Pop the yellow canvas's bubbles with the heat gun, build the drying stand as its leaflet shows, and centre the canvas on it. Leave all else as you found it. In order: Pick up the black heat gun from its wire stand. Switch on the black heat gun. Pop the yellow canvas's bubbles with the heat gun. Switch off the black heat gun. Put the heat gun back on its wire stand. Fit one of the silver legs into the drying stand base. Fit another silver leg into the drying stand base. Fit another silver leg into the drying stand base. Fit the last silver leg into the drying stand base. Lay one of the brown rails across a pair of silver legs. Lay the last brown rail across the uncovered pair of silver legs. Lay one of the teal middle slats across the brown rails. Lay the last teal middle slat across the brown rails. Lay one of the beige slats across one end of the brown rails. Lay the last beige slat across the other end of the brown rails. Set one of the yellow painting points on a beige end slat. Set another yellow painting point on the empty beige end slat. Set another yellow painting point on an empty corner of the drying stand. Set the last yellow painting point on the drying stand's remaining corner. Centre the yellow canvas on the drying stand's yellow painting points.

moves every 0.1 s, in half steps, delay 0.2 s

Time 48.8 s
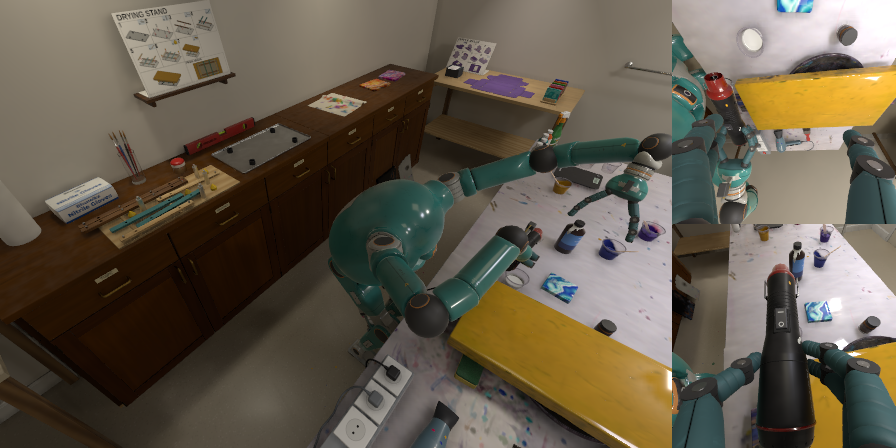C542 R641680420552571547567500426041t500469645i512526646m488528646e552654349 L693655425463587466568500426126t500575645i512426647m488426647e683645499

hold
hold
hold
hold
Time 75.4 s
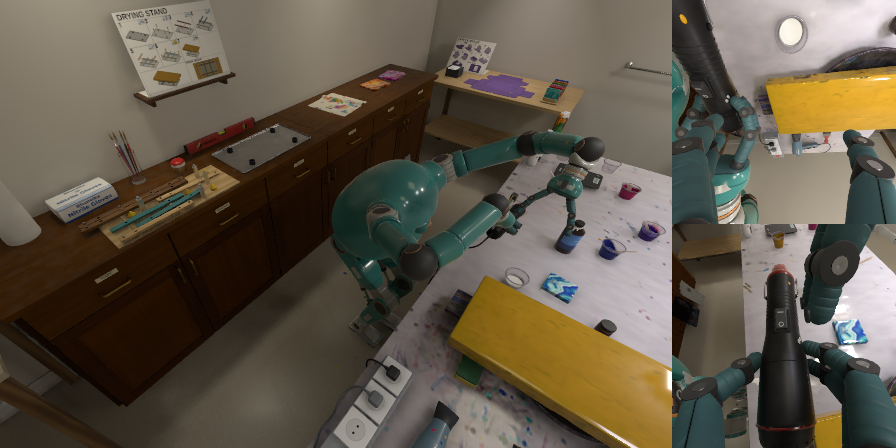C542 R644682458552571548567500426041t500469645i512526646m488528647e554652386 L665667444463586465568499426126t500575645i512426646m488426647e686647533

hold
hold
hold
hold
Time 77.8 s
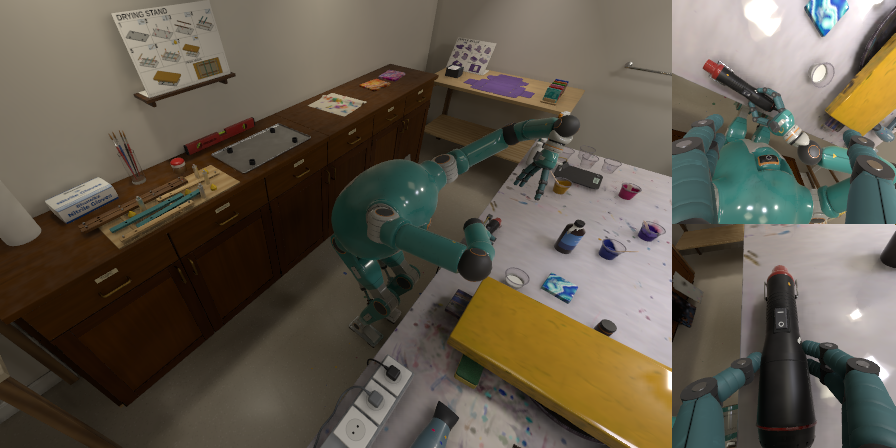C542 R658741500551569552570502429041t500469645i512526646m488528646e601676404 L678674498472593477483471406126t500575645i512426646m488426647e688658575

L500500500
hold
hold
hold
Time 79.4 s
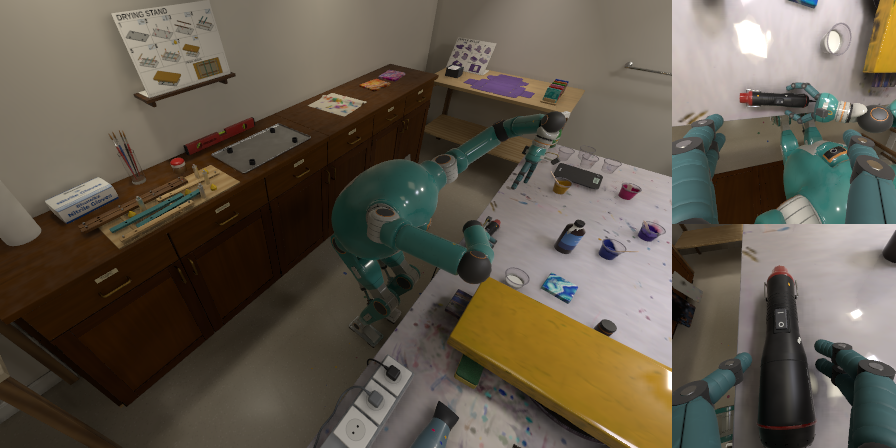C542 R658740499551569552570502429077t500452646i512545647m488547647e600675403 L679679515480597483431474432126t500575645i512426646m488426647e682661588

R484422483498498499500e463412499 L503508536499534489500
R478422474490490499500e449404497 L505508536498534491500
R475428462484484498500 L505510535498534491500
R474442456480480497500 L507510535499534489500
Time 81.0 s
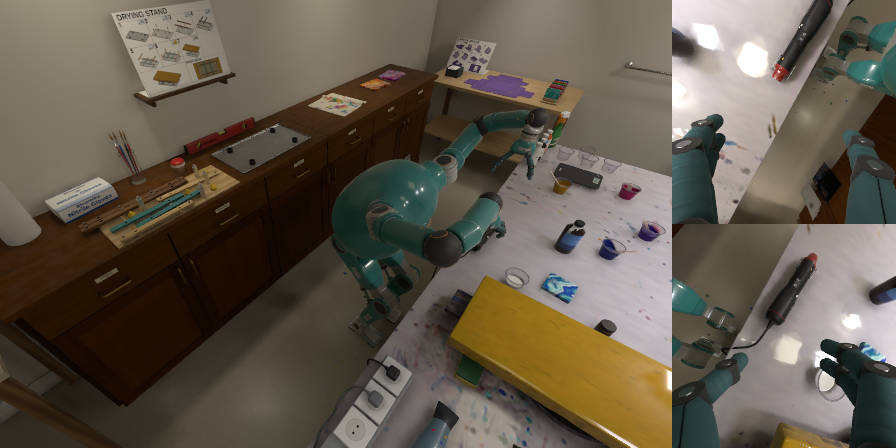C542 R638704466530589533595473487080t500451645i512548647m488548647e567647393 L687687546494600497405495531126t500575645i512426646m488426647e666666609

R478480457481470503500 L480510536502536492500
R476482457481470503500 L478508536502534494500
R478480457482470504500 L479508532503530495500
R478482457482470504500 L485506519503518497500
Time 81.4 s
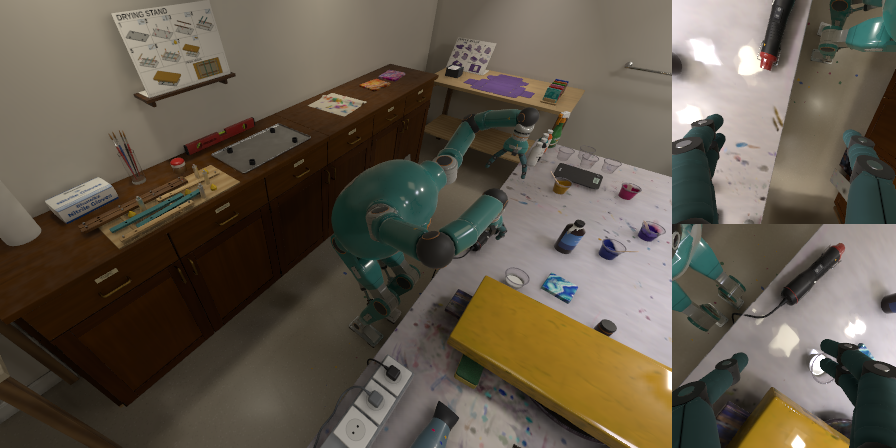C542 R632699456521594525595474517080t500451645i512548647m488548647e563647391 L683690555499600499418499558126t500575645i512426646m488426647e657667616

R478482457482470504500 L494502507
R476480457484470506500e485492500
R476480458484470506500
R478480459486468507500
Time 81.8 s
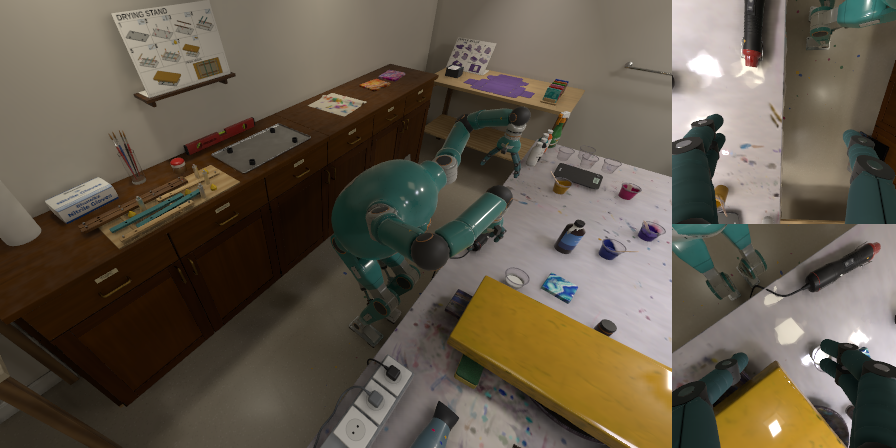C542 R627695447515597518590479538080t500451645i512548647m488548647e559647391 L681691558500600500423500564126t500575645i512426646m488426647e654668618

R478482457485468509500
R478482457485470509500
R478482459485470509500
R478480459486470507500
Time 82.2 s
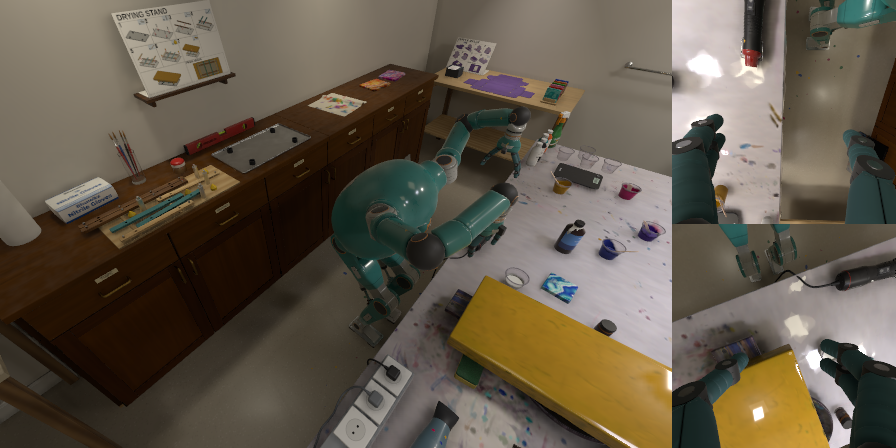C542 R621690436505600508577491563080t500451645i512548647m488548647e557647390 L681691558500600500423500564126t500575645i512426646m488426647e654668617

R481482464488472507500
R489490479493484504500
hold
hold
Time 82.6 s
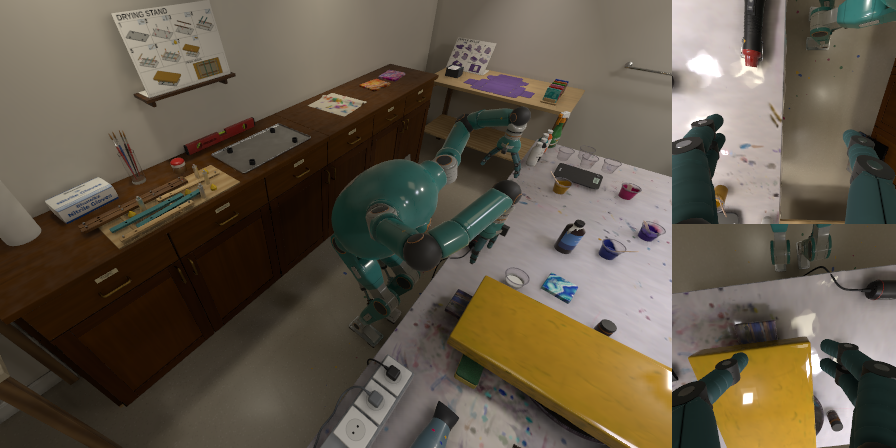C542 R617687429500600501564499577080t500451645i512548647m488548647e556647390 L681691558500600500423500564126t500575645i512426646m488426647e654668617

R500500500
L500498500
R500490500e507504496 L500490500e487480503
R499476502e517508490 L500476500498500499500e476454506
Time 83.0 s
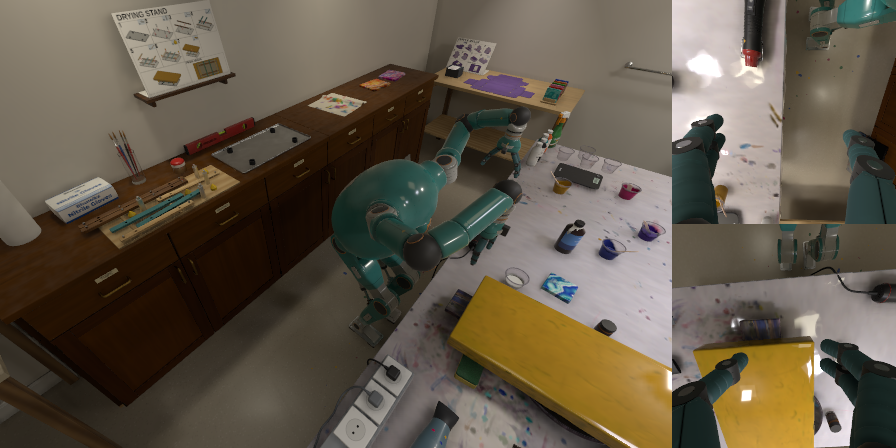C542 R617687429500600500564500577080t500451645i512548647m488548647e556647390 L681690558500600500423500564126t500575645i512426646m488426647e654668617

R498460501498500499500e521502489 L499462502e474438505
R498450499e522494494 L498450501e479434503
R500448500e521488497 L498448499e485438500
R500452500500500500500e516484500 L500452500e489444501
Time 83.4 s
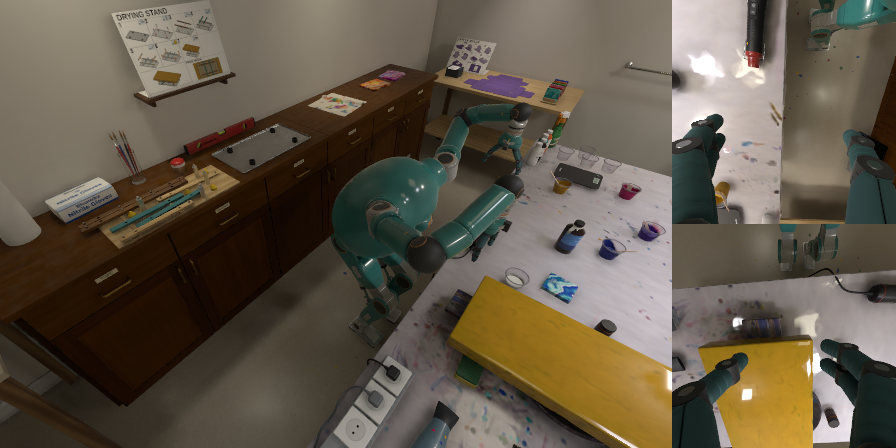C542 R617680429501600499564500577080t500451645i512548647m488548647e560647388 L681684558500600500423500564126t500575645i512426646m488426647e649655618

R500458500e510478501 L500458500e489448503
R500460500e508476502 L500460500499500498500e491450504
R499458502e507476504 L500458500e491446504
R500458500e509478504 L500458500500500500500e491440502
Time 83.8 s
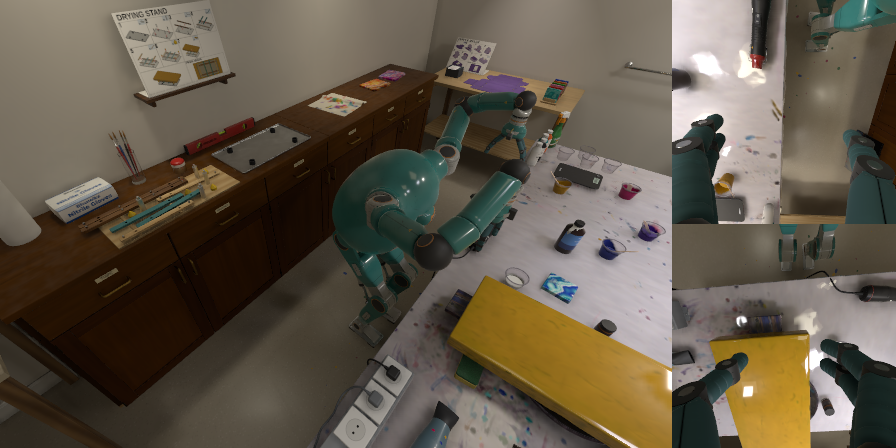C542 R617669429501600500564500577080t500451645i512548647m488548647e562643388 L681673558501600499423501564126t500575645i512426646m488426647e647644619

R502468499e505480503 L501466498e489438501
R502484499e499482502 L502482499501500502500e489446503
R502500499502500501500 L502498499e494468500
Le498492499
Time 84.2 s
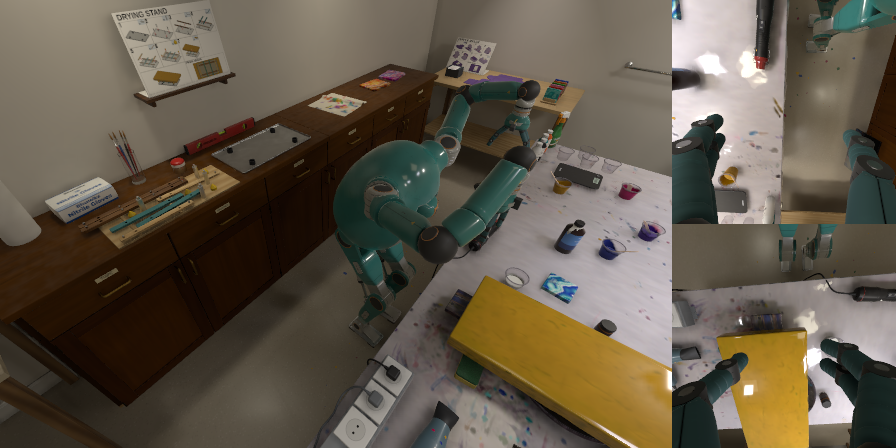C542 R617661429501600500564500577080t500451645i512548647m488548647e563638389 L681665558501600499423501564126t500575645i512426646m488426647e645631619

hold
hold
hold
hold
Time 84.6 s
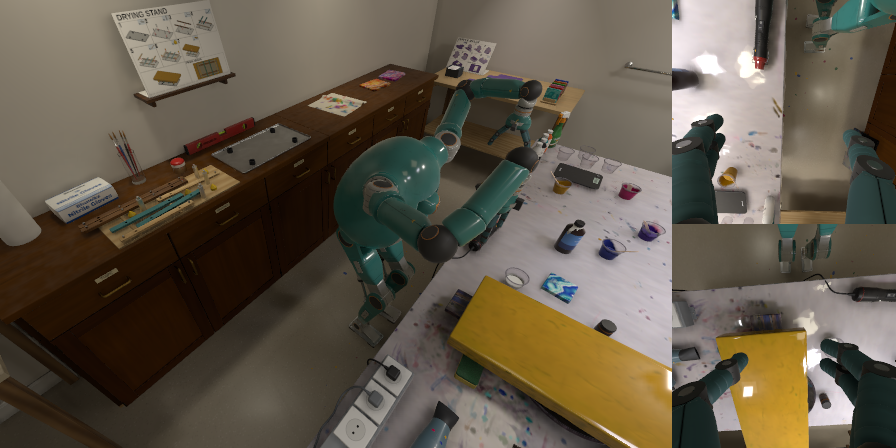C542 R617662429500600500564499577080t500451645i512548647m488548647e563638389 L681666558500600500423500564126t500575645i512426646m488426647e645630619

B499500504
B498499510
B496499517
B494499523
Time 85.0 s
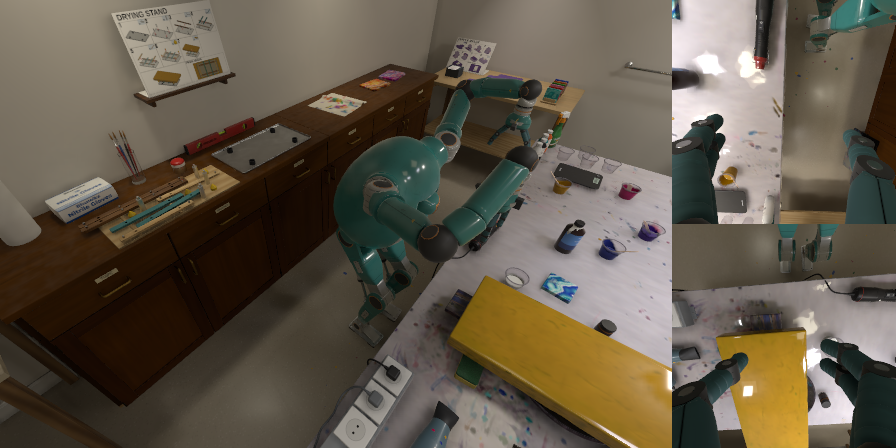C542 R618662429500600500563499577080t500451645i512548647m488548647e564638389 L680665559500600500422500563126t500575645i512426646m488426647e643630620

B492498530
B491498536
B490498541
B489497546
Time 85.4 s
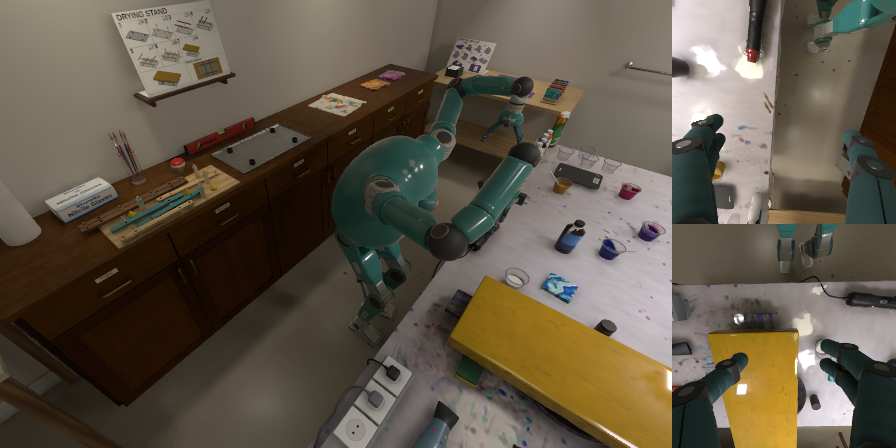C542 R622662435500600500557499582080t500451645i512548647m488548647e573638392 L674665569500600500418500557126t500575645i512426646m488426647e631630629

B487497552
B486496557
B485496561
B484496565
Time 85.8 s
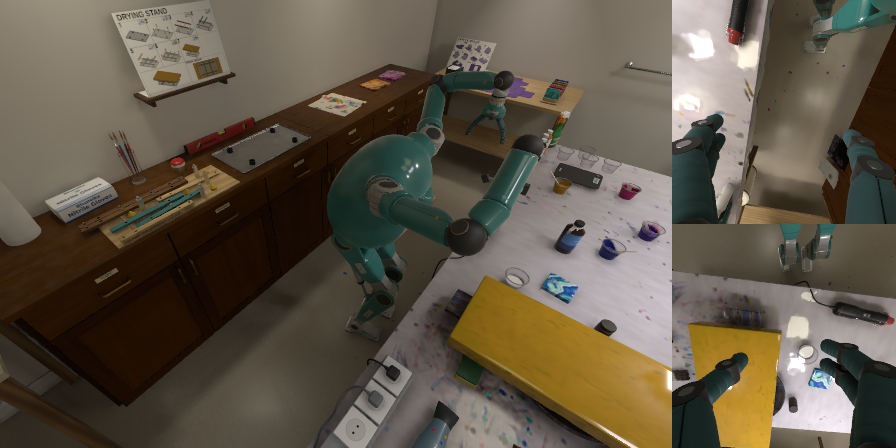C542 R630662450500600500542500591080t500451645i512548647m488548647e588638397 L659665591500600500409500542126t500575645i512426646m488426647e608630641

B483496569
B482495572
B481495576
B480495578
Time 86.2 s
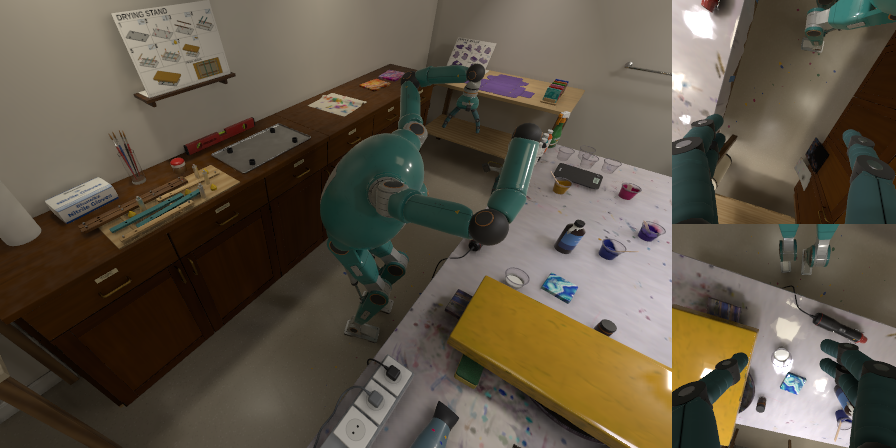C542 R636662469500600500523500597080t500451645i512548647m488548647e606638409 L635665613500600500402500522126t500575645i512426646m488426647e574630651

B480495580
B480494582
B480494583
B480494583
